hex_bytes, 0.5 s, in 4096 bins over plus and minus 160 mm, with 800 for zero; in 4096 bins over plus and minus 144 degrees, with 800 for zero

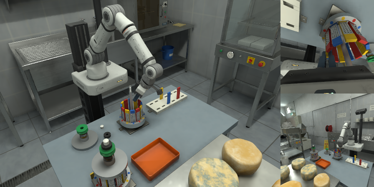R -50 637 935, -46 86 20, -38 1 -92, 7. Base. Camera 777, -2 54 84, 100 4 0

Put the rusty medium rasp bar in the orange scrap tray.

5F57F6463801802808FFF800800800
